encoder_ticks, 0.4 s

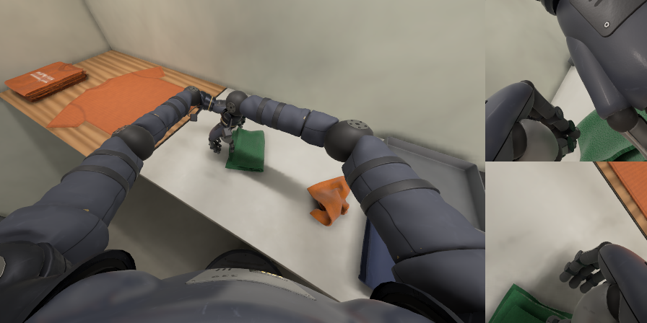R joints 78 0 -89 63 89 -64 -25, 537 121 53, -2 -24 -97, 7 97 -24, 43, tips 15 18 124, 21 76 125, 4 76 126, -13 77 122, -28 78 110. L joints 69 18 -68 34 134 -74 -97, 664 72 82, 6 -49 -87, 6 87 -49, 0, tips 13 -42 124, 22 -49 125, 4 -50 125, -13 -51 121, -28 -53 109. Torso joints 662. Base. Head 6 54. Camera 123 7 564, 58 6 -81, 10 -100 0
2936,2043,1038,2761,3058,1315,1761,43,15,18,124,21,76,125,4,76,126,-13,77,122,-28,78,110,2833,2255,1276,2430,3577,1210,940,0,13,-42,124,22,-49,125,4,-50,125,-13,-51,121,-28,-53,109,662,0,0,2048,2112,2666

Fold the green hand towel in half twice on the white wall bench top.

2932,2059,1040,2785,3052,1328,1768,44,15,17,124,21,76,125,4,76,126,-13,77,122,-28,79,110,2845,2278,1253,2478,3543,1231,977,8,13,-35,123,23,-59,126,4,-57,125,-13,-58,121,-28,-59,109,662,0,0,2048,2112,2666
